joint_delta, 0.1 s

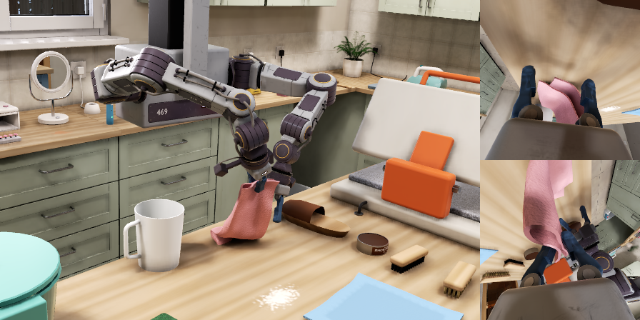R joints 111 11 53 73 40 -55 -97, 423 -34 183, -30 42 -85, -94 1 34, 4. L joints 87 34 69 108 50 3 -110, 341 88 47, 0 -34 -94, 100 0 0, 72. Torso joints 686. Base. Camera 1371 -933 671, -71 63 -31, 65 76 6

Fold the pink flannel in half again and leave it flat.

R498499499499499500500496 L478489530523528557635493 T502 B500500500
